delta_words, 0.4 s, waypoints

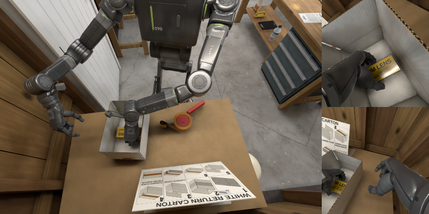R -390 623 226, 41 91 -2, -5 0 -100, 34, tips 15 13 124, 15 80 125, 6 44 74, -10 40 66, -21 39 60. L -210 803 257, -19 92 34, 5 -34 94, 81, tips 15 2 125, 21 -94 126, 4 -95 125, -13 -96 122, -27 -94 107. Base. Camera 874, -4 89 45, 100 4 0

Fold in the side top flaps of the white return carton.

R right 0 close 1t500500500i500499500m500500500r500499500l500501500 L right 10 up 151 away 6 tipnear 3 tipleft 2t500500500i500499500m500500500r500500500l500497499 B500500500
